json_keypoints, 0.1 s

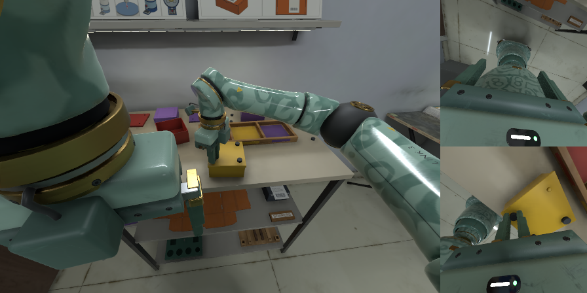R 540 -76 77, 0 0 -100, 78 -63 0, 15. L 281 51 227, 0 0 -100, 0 -100 0, 110. Base. Head -13 40. Camera 195 -19 416, 74 -17 -65, -22 -98 0
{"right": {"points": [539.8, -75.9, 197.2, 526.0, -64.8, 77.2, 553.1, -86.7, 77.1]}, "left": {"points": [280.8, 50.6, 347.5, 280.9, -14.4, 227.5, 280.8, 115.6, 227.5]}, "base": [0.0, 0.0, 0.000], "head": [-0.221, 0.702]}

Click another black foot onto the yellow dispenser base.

{"right": {"points": [540.3, -76.0, 192.6, 531.0, -65.9, 72.7, 549.0, -85.6, 72.6]}, "left": {"points": [281.1, 50.6, 347.3, 281.1, -14.4, 227.3, 281.0, 115.6, 227.3]}}
